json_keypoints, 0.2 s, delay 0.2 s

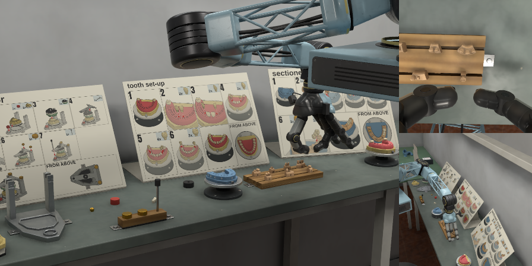R 427 -166 77, -1 0 -100, -28 -96 1, 19, tips 0 -22 158, 30 122 159, 0 20 160, -30 122 159. Camera -631 1381 600, 68 -69 -25, -71 -70 1
{"arm": {"points": [428.6, -165.2, 197.4, 432.7, -146.9, 77.2, 421.9, -184.2, 77.5], "thumb": [0.0, -22.2, 158.1], "index": [30.3, 122.2, 159.3], "middle": [0.0, 20.0, 160.0], "ring": [-30.3, 122.2, 159.3]}}

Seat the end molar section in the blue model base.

{"arm": {"points": [428.3, -166.6, 180.9, 432.8, -147.9, 60.8, 422.2, -185.3, 60.9], "thumb": [0.0, -22.1, 158.3], "index": [30.3, 125.4, 156.2], "middle": [0.0, 19.7, 160.1], "ring": [-30.3, 125.4, 156.2]}}
